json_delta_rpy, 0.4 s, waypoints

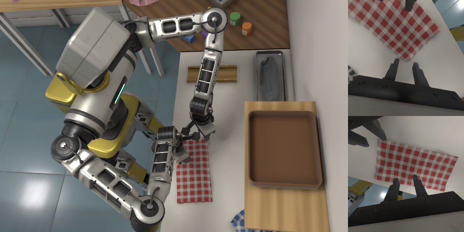R 292 -38 77, 11 4 -99, 72 -69 5, 36. L 334 80 57, -1 -9 -100, -77 63 -5, 37. Base. Camera 592 -376 1222, -30 38 -88, 92 34 -17

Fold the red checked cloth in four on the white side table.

{"right": {"position": {"x": -49.3, "y": 57.7, "z": -20.8}, "rotation": {"roll": 0.3, "pitch": -0.7, "yaw": -22.4}}, "left": {"position": {"x": -1.8, "y": -4.5, "z": -16.5}, "rotation": {"roll": 0.0, "pitch": 0.0, "yaw": -22.2}}}
